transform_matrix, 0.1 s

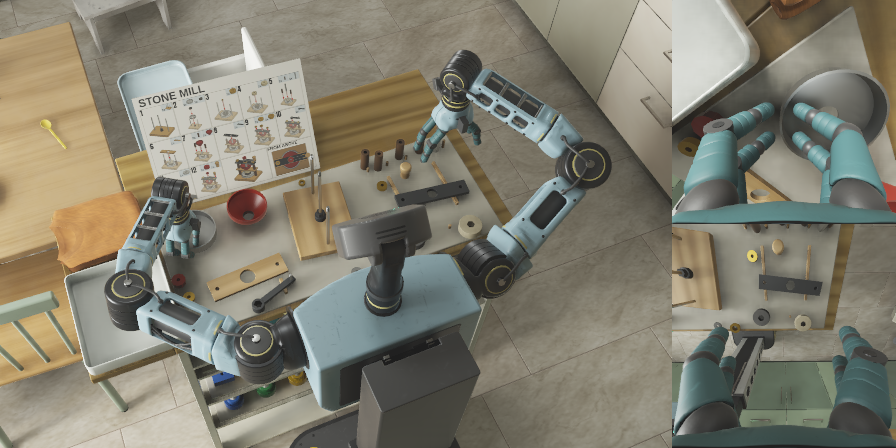R 403 -321 301, 0 0 -100, 0 -100 0, 112, tips 19 -66 131, 19 66 131, -19 66 131, -19 -66 131. L 535 287 36, 0 0 -100, 84 -55 0, 19, tips 19 17 131, 19 -18 131, -19 -18 131, -19 18 131. Base. Camera -525 336 1649, 51 -21 -83, -38 -93 1
right matrix: 1.000 -0.003 -0.003 0.403 -0.003 -1.000 -0.002 -0.321 -0.003 0.002 -1.000 0.301; gripper: 0.112; thumb: 0.019 -0.066 0.131; index: 0.019 0.066 0.131; middle: -0.019 0.066 0.131; ring: -0.019 -0.066 0.131
left matrix: 0.549 0.836 -0.002 0.535 0.836 -0.549 -0.003 0.287 -0.003 -0.001 -1.000 0.036; gripper: 0.019; thumb: 0.019 0.017 0.131; index: 0.019 -0.018 0.131; middle: -0.019 -0.018 0.131; ring: -0.019 0.018 0.131
base: 0.000 0.000 0.000

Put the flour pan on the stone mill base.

right matrix: 1.000 -0.003 -0.002 0.403 -0.003 -1.000 0.000 -0.321 -0.002 0.000 -1.000 0.301
left matrix: 0.549 0.836 0.000 0.535 0.836 -0.549 -0.003 0.287 -0.002 0.002 -1.000 0.030; thumb: 0.019 0.017 0.130; index: 0.019 -0.018 0.130; middle: -0.019 -0.018 0.130; ring: -0.019 0.018 0.130
